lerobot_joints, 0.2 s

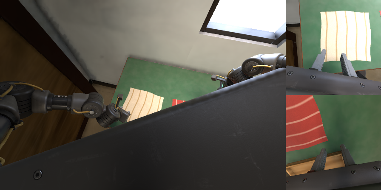R joints 22 79 -72 99 -42 -17 48, 260 -552 126, 0 0 -100, 79 -61 0, 39. L joints 60 11 -119 106 -35 -54 111, 354 1 133, 30 -31 -90, -78 -62 -5, 40. Torso joints 910. Base. Head -20 66. Camera 106 -20 862, 38 -14 -91, -34 -94 0
{"right_j1.pos": 22.0, "right_j2.pos": 78.9, "right_j3.pos": -72.4, "right_j4.pos": 99.4, "right_j5.pos": -41.6, "right_j6.pos": -17.4, "right_j7.pos": 48.1, "right_grip.pos": 35, "left_j1.pos": 60.2, "left_j2.pos": 10.9, "left_j3.pos": -119.2, "left_j4.pos": 106.5, "left_j5.pos": -34.9, "left_j6.pos": -54.0, "left_j7.pos": 111.0, "left_grip.pos": 36, "t1.pos": 909.5, "forward.pos": 0.0, "left.pos": 0.0, "turn_left.pos": 0.0, "pan.pos": -19.9, "tilt.pos": 66.0}

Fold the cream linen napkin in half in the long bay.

{"right_j1.pos": 27.8, "right_j2.pos": 73.3, "right_j3.pos": -71.1, "right_j4.pos": 98.8, "right_j5.pos": -49.9, "right_j6.pos": -20.6, "right_j7.pos": 42.5, "right_grip.pos": 35, "left_j1.pos": 54.2, "left_j2.pos": 4.0, "left_j3.pos": -113.2, "left_j4.pos": 101.8, "left_j5.pos": -52.8, "left_j6.pos": -56.3, "left_j7.pos": 129.6, "left_grip.pos": 36, "t1.pos": 909.6, "forward.pos": 0.0, "left.pos": 0.0, "turn_left.pos": 0.0, "pan.pos": -19.9, "tilt.pos": 65.9}
